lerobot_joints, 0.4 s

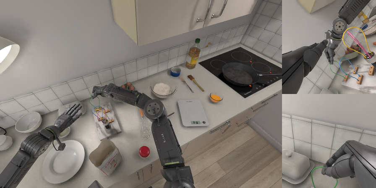R joints 103 21 -113 57 104 -24 49, 750 -56 158, 18 57 -81, 98 -6 17, 0, tips 13 33 105, 14 44 106, 5 37 60, -8 34 53, -18 33 49. L joints 77 47 -60 112 68 -50 22, 558 62 222, 34 -33 -88, -62 62 -47, 25, tips 47 -87 62, 23 -121 81, 3 -129 86, -15 -122 82, -33 -101 75. Torso joints 679. Base. Camera 78 -89 836, 60 -28 -75, -46 -89 -4
{"right_j1.pos": 102.6, "right_j2.pos": 20.7, "right_j3.pos": -113.0, "right_j4.pos": 57.2, "right_j5.pos": 103.9, "right_j6.pos": -23.9, "right_j7.pos": 49.3, "right_grip.pos": 0, "right_thumb_x.pos": 12.7, "right_thumb_y.pos": 32.8, "right_thumb_z.pos": 105.4, "right_index_x.pos": 13.9, "right_index_y.pos": 44.0, "right_index_z.pos": 105.7, "right_middle_x.pos": 5.3, "right_middle_y.pos": 36.9, "right_middle_z.pos": 60.0, "right_ring_x.pos": -8.2, "right_ring_y.pos": 34.1, "right_ring_z.pos": 53.5, "right_little_x.pos": -17.9, "right_little_y.pos": 33.3, "right_little_z.pos": 48.7, "left_j1.pos": 77.4, "left_j2.pos": 46.9, "left_j3.pos": -60.2, "left_j4.pos": 112.4, "left_j5.pos": 67.8, "left_j6.pos": -50.0, "left_j7.pos": 22.1, "left_grip.pos": 31, "left_thumb_x.pos": 46.9, "left_thumb_y.pos": -87.4, "left_thumb_z.pos": 62.2, "left_index_x.pos": 22.6, "left_index_y.pos": -120.8, "left_index_z.pos": 80.8, "left_middle_x.pos": 3.1, "left_middle_y.pos": -128.7, "left_middle_z.pos": 86.0, "left_ring_x.pos": -14.6, "left_ring_y.pos": -121.6, "left_ring_z.pos": 81.7, "left_little_x.pos": -33.2, "left_little_y.pos": -100.9, "left_little_z.pos": 74.6, "t1.pos": 679.4, "forward.pos": 0.0, "left.pos": 0.0, "turn_left.pos": 0.0}

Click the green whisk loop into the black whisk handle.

{"right_j1.pos": 104.2, "right_j2.pos": 21.4, "right_j3.pos": -113.7, "right_j4.pos": 59.2, "right_j5.pos": 103.1, "right_j6.pos": -24.3, "right_j7.pos": 51.3, "right_grip.pos": 0, "right_thumb_x.pos": 13.3, "right_thumb_y.pos": 37.5, "right_thumb_z.pos": 104.1, "right_index_x.pos": 14.1, "right_index_y.pos": 44.2, "right_index_z.pos": 104.7, "right_middle_x.pos": 5.3, "right_middle_y.pos": 36.9, "right_middle_z.pos": 59.9, "right_ring_x.pos": -8.2, "right_ring_y.pos": 34.2, "right_ring_z.pos": 53.2, "right_little_x.pos": -17.8, "right_little_y.pos": 33.2, "right_little_z.pos": 48.8, "left_j1.pos": 77.4, "left_j2.pos": 46.9, "left_j3.pos": -60.2, "left_j4.pos": 112.4, "left_j5.pos": 67.7, "left_j6.pos": -50.0, "left_j7.pos": 22.1, "left_grip.pos": 31, "left_thumb_x.pos": 46.2, "left_thumb_y.pos": -88.0, "left_thumb_z.pos": 62.4, "left_index_x.pos": 22.7, "left_index_y.pos": -121.1, "left_index_z.pos": 80.2, "left_middle_x.pos": 3.2, "left_middle_y.pos": -128.8, "left_middle_z.pos": 85.9, "left_ring_x.pos": -14.5, "left_ring_y.pos": -121.1, "left_ring_z.pos": 82.5, "left_little_x.pos": -33.4, "left_little_y.pos": -101.9, "left_little_z.pos": 72.4, "t1.pos": 679.4, "forward.pos": 0.0, "left.pos": 0.0, "turn_left.pos": 0.0}
